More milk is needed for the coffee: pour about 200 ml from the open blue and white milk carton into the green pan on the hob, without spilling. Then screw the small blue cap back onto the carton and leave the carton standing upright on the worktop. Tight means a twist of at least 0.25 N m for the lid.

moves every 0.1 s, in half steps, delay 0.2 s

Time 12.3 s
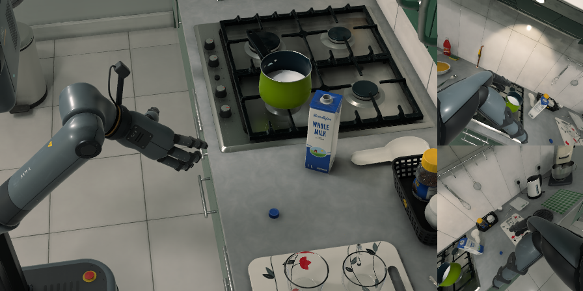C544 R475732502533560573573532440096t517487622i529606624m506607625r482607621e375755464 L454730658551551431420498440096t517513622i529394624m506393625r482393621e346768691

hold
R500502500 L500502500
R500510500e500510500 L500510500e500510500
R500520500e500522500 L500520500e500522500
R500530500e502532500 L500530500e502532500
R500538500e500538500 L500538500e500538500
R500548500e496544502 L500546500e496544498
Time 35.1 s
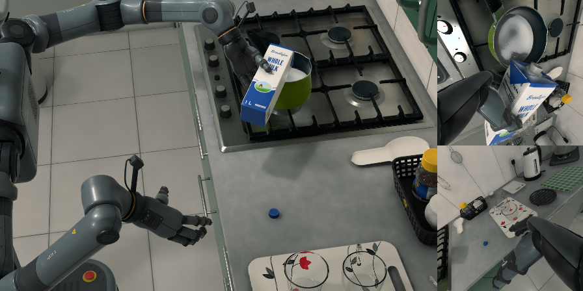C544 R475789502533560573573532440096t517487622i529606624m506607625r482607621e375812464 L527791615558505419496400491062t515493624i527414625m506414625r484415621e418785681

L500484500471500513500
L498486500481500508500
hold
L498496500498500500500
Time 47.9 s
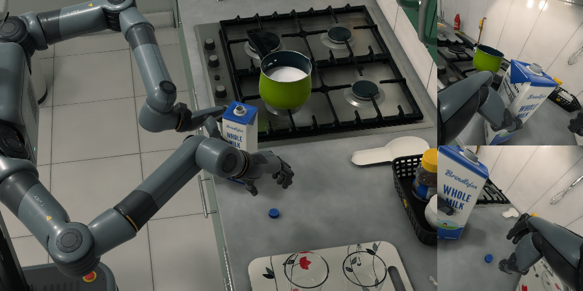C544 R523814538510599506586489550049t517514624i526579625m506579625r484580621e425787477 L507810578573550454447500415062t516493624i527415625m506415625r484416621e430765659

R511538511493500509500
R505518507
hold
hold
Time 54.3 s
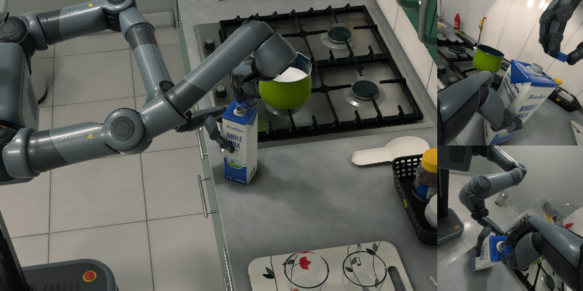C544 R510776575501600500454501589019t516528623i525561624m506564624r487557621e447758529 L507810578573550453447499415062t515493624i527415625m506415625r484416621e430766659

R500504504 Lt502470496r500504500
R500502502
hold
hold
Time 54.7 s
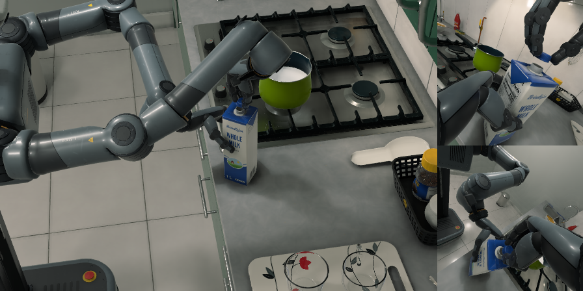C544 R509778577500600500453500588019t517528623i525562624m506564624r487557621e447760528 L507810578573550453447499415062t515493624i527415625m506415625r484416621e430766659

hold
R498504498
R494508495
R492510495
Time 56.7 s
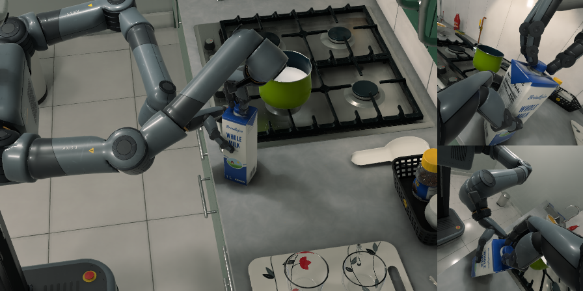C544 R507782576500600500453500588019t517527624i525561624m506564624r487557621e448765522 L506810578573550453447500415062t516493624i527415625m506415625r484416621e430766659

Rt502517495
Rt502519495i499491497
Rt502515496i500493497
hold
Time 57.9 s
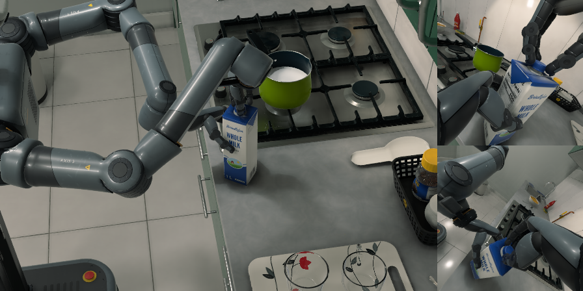C544 R507782577500600499506501600018t516528624i525561624m506564624r487557621e444772504 L506810578573550453447499415062t515493624i527415625m506415625r484416621e430766659

R502502504502594500500
R502502504500594500500t503519494i499491497
R504502504500592498500
R504502502500592498500
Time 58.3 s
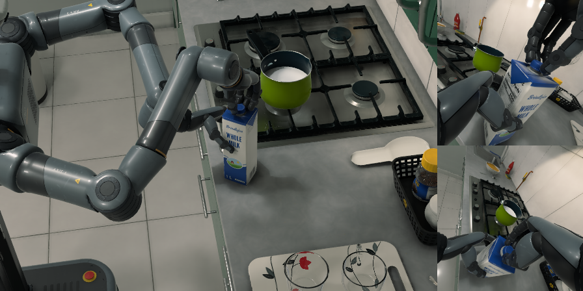C544 R507782577499600500568501573018t516528624i525561624m506564624r487557621e440771496 L506810578573550453447499416062t515493624i527415625m506415625r484416621e430766659

R504502502500594498500
R504500502500594500500
R504500500500592500500
R504502500498592500500e520468564
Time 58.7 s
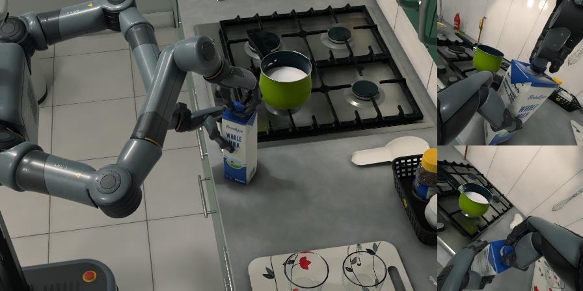C544 R508782577500600501600500504018t516528623i525561624m506564624r487557621e443769502 L506810578573550453447499415062t515493624i527415625m506415625r484416621e430766659

R504502500498592500500e514442566
R502502498498594500500e507426569
R502502496498592500500e501426572
R502500498498576500500e496436568
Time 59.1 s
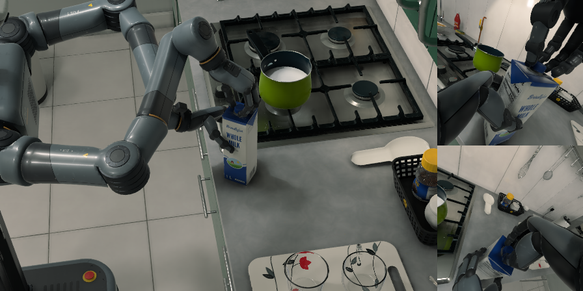C544 R509782577500600501585501447018t516528623i525561624m506564624r487557621e446758515 L506810578573550453447499415062t515493624i527415625m506415625r484416621e430766659

R502500498498556500500e491448553
R502500496498532500500
R500500498t504516496i499492498m500491497
Rt504513497i500494498m500492497
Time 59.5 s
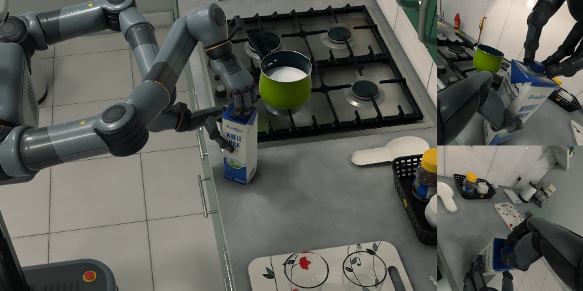C544 R509782577500600500549500413018t516528623i525561624m506564624r487557621e444748526 L506810578573550453447499415062t515493624i527415625m506415625r484416621e430766659

Rt503513497
Rt502510498i500495499m500494498
Rt500504499i500498499m500498499
Rt499500500i500501500m500501500r500501500
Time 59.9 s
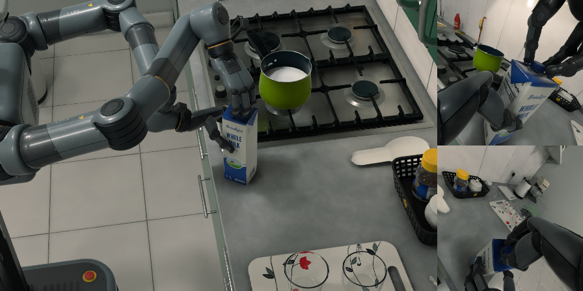C544 R509782577500600500547500412019t517527624i525561624m506564625r487557621e444748526 L506810578573550453447499415062t515493624i527415625m506415625r484416621e430766659

Rt500499500i500501500m500502500r500502500
Rt500499500i500502500m500502500r500503500
Rt500498500i500502500m500502500r500503500
Rt500495500i501508500m500505500r499507500
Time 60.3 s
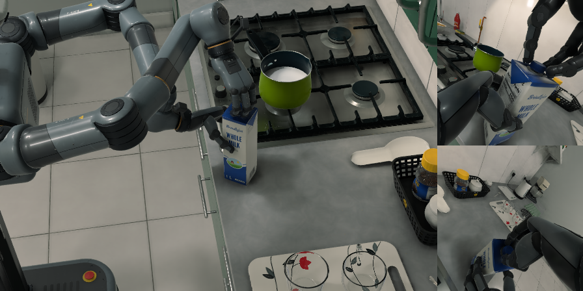C544 R509782577500600500547500412022t517525624i525563625m506566625r486558621e444748526 L506810578573550453447499415062t515493624i527415625m506415625r484416621e430766659

Ri501508500r499511500
Rt500498500r499509500
Ri500502500r499506500
R502500500500496500500i500501500m500501500r500503500e496490498
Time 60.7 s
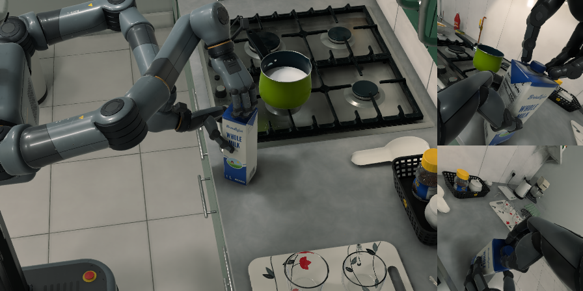C544 R509782577500600500547500412033t517521624i526570625m506571625r486568621e444748526 L506810578573550453447499415062t515493624i527415625m506415625r484416621e430766659

R500500500500478500500t500498500i500502500m500503500r500504500e492476481
R500498500500456500500e482462458
R498500500500430502500i500502500e476464435
R498502502500412502500
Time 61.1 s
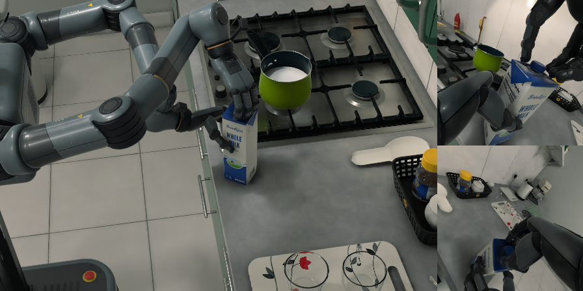C544 R509782577500600500557500418035t516521624i526572625m506573625r485573621e442744522 L506810578573550453447499415062t515493624i527415625m506415625r484416621e430766659

R498502502502404502500
R498504500502402502500
R496502500502402500500
R496502502502402500500
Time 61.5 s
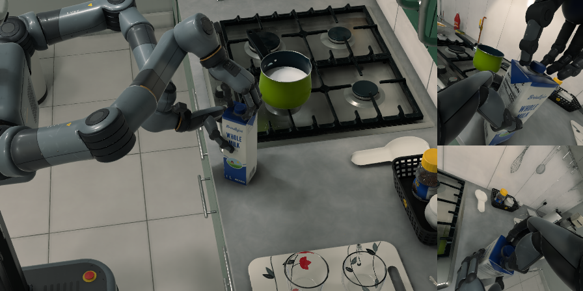C544 R509782577499600500595500468038t516520624i526574625m506574625r485574621e438744505 L506810578573550453447499415062t515493624i527415625m506415625r484416621e430766659

R498502500502402500500
R498502498500402502500
R498502498500402502500
R500502498502406502500e503520494
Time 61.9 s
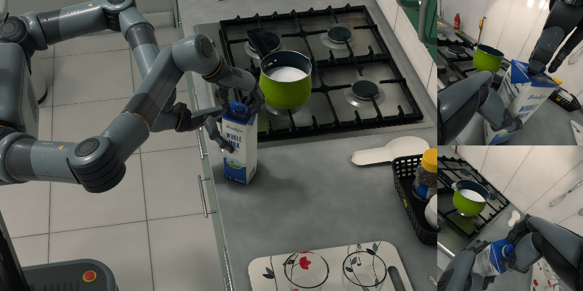C544 R508783578500600499592500540038t516520624i526574625m506574625r485574621e434749493 L506810578573550453447499415062t515493624i527415625m506415625r484416621e430766659

R502502498502422500500
R500502500502440500500
R500504500502466502500
hold
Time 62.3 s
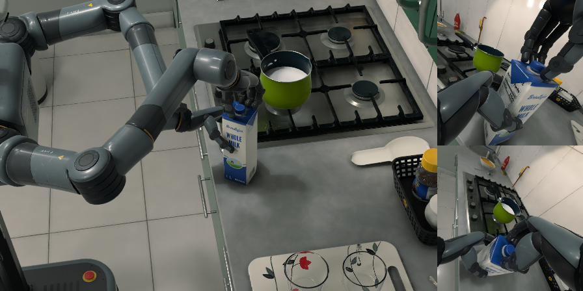C544 R507783577501600499551500586038t516520624i526574625m506574625r485574621e436753493 L506810578573550453447499415062t515493624i527415625m506415625r484416621e430766659

hold
hold
R506502497t500503500m500499500r500498500
R509502493t501508499i500497500m500498500r501494500
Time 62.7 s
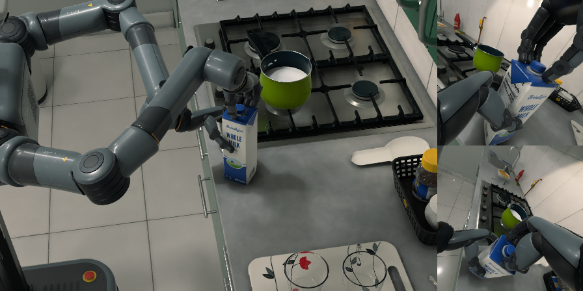C544 R507783577500600500542500591038t516520624i526574625m506574625r485574621e437754494 L506810578573550453447499415062t515493624i527415625m506415625r484416621e430766659

R507502495t501516497i499492499m500495499
Rt502524493i499487497m500492498r500495500
Rt502524492i499486497m500491498r500497500
Rt502522492i499488497m500493498r500497500
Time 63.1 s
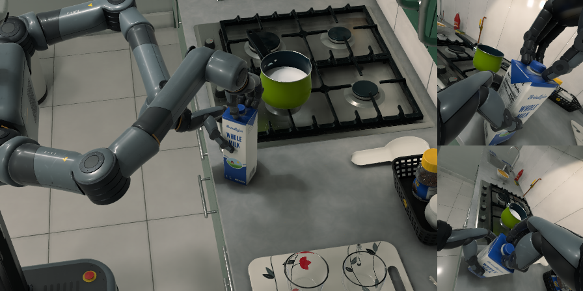C544 R508783576500600500542500591025t517529623i526569624m506571624r485569621e437754494 L506810578573550453447499415062t515493624i527415625m506415625r484416621e430766659

Ri499487497r500497500
R502502502498502500500t503521493i499486497m500494499r500497500
R502502502498520500500t503522492i499486496
R502502500500544500500t504522492
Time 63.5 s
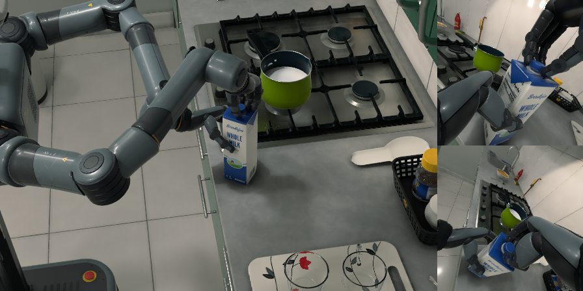C544 R508783576500600501543500590019t516532622i525567624m506567623r486565621e437754494 L507810579573550453447499415062t516493624i527415625m506415625r484416621e430766659

R502502500500568500500
R502502500498586500500e486470495
R502502502498594498500
R502502502500596498500
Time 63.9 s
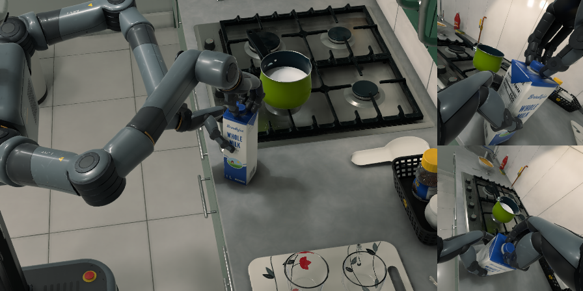C544 R508783576499600500573500568019t516531622i525566624m506566624r486564621e434750492 L507810578573550453447499415062t515493624i527415625m506415625r484416621e430766659

R502502500500594500500
R502502500500596500500e521476554
R502502500498596500500
R502502500498594500500
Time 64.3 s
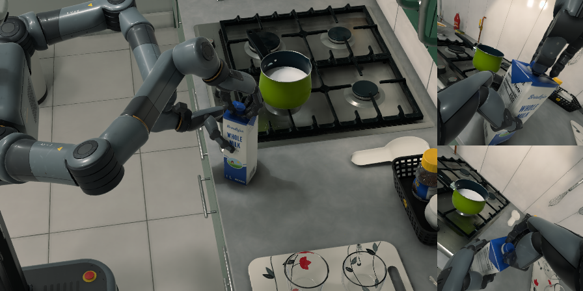C544 R508784576500600501600500505019t516531622i525566624m506566624r486564621e436746499 L507810578573550453447499415062t515493624i527415625m506415625r484416621e430766659

R502502498498578500500t507523492
R500502498498558500500e513492553
R500502496498534500500
hold
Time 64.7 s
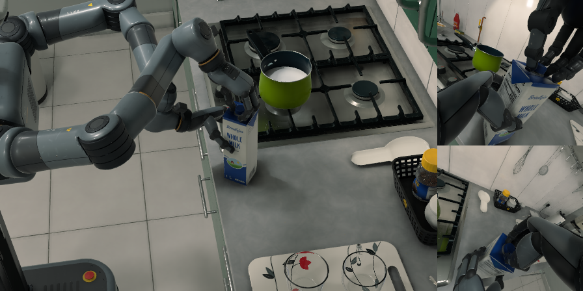C544 R508784577501600500585500447018t513531622i525565624m506567624r486564621e440743512 L507810578573549453446499416062t515493624i527415625m506415625r484416621e430765659

Rt511523492i499489497m500493498
hold
R502502498500504502500
R502502500500514502500 Lt503470496i499517498m500510498r500504501
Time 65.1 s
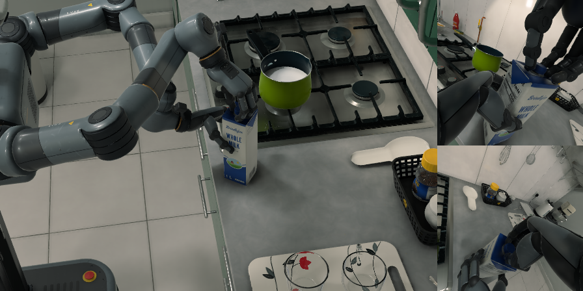C544 R508784576501600500579499439018t513531622i525565624m506567624r486564621e441743513 L506810578573549453446500416062t514493624i527415625m506415625r484415621e430766659

R502502500500524500500t512524491
R502502500500520500500
R502502498
hold
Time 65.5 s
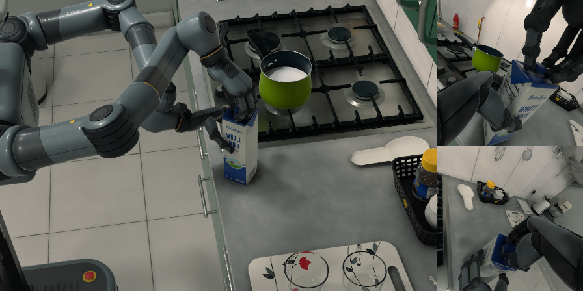C544 R508784577501600500572499431018t513531622i525565624m506567624r486564621e441743517 L506810578573549453446500416062t515493624i527415625m506415625r484415622e430765659

hold
R502502496500516502500
R502502498500526500500e500488526
R502502500500520500500t513524491m500493497 Lr500503500
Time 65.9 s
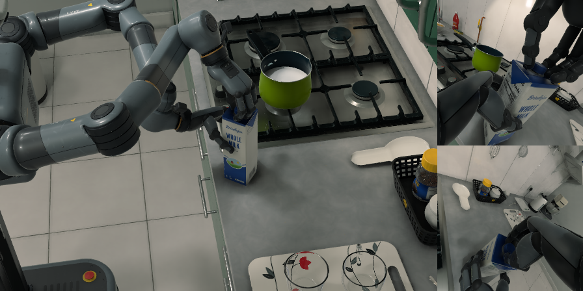C544 R508784576500600500571500429019t514531622i525565624m506567624r486564621e442743518 L506810578573550453446500416062t515493624i527415625m506415625r484415622e430765659

hold
hold
Rt506522492m500491497
Rt501514495i499494498m500494498
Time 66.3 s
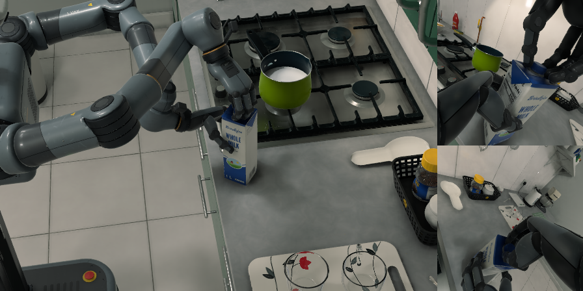C544 R508784577500600500563500422017t521532622i525564624m506568624r486564621e441742521 L506810578573549453446500416062t515494623i527416624m506415625r484415622e430765659

Rt498503499i500499499m500498499
Rt497497500i500502500m500501500r500501500
Rt497496500i500502500m500502500r500502500
Rt498497500i500503500m500502500r500503500
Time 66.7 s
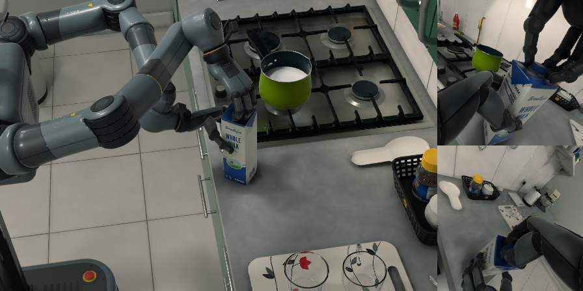C544 R508784577501600500562500422016t524534622i525563623m506568624r486564621e441742521 L506810578573549453446500416062t515494623i527416624m506415624r484415622e430765659

Rt498498500i500503500m500503500r500503500
Rt498497500i500503500m500503500r500504500
R500502500t498497500m500501500
Rt498494500i500503500m500501500r500504500
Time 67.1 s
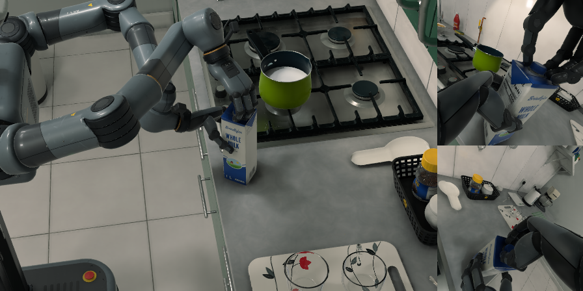C544 R508784576501600500562500421023t523529622i525567624m506571624r486567621e441742521 L506810578573550453446500416062t515494623i527416624m506415624r484415622e430765659

R500502500500484502500t496491501i500505501m500502500r499506500
R500502500500466500500t494491501r500505500
R500500498500450500500t494492502i500503501
R500500498500438502500t495495501i500502500
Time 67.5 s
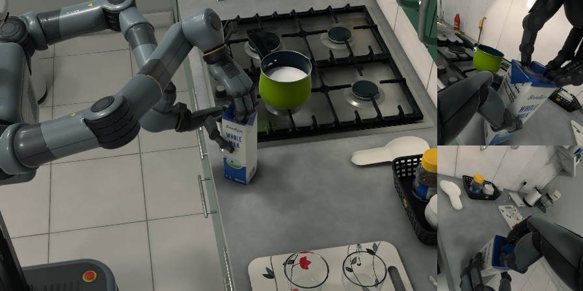C544 R508784577500600500568500426034t520522623i526571624m506573624r485573621e441742517 L506810579573550453447499415062t516494624i527415624m506415624r484416622e430766659

R500502498502432502500t499500500i500501500e482502438
R500502500502432500500t501503500
R500502500500444500500r500499500
R502500500500458500500t502502500
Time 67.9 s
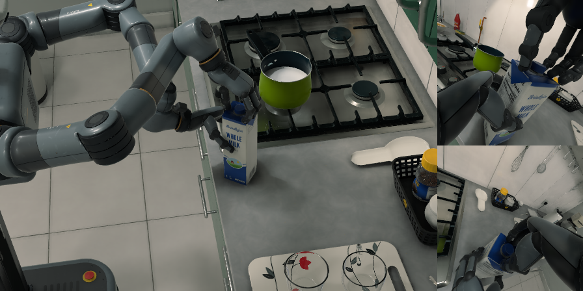C544 R508784576500600500593500464040t515517624i526574624m506574624r485575621e438742505 L506810579573550453447499415062t516493624i527415624m506415624r484416622e430766659

R502500500502478500500
R502500500502492500500t501502499
hold
Rt500501500
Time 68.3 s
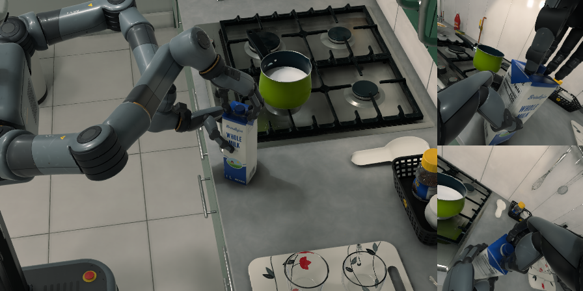C544 R508784576500600500599500490038t517519624i526573625m506574624r485574621e436744500 L506810579573550454447499415062t516493624i527415624m506415624r484416622e430766659

hold
Rt500499500
Rt500501500i500498500m500498500r500498500
R498498498t500504500m500499500
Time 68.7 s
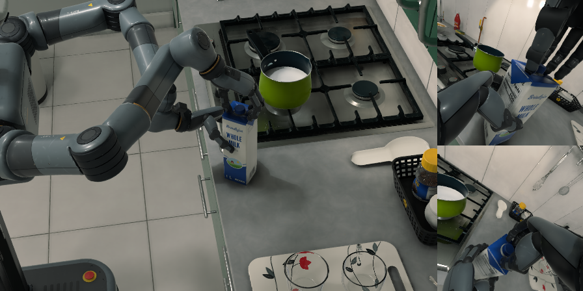C544 R508784576500600500599500490037t517520623i526573625m506574624r485574621e436744500 L506810579573550453447499415062t516493624i527415624m506415624r484416622e430766659

Rt500502500r500497500
R498500498t500504500i500496500m500496500r501494500
Rt500504500i500496500
Ri500496500m500496500r501494500
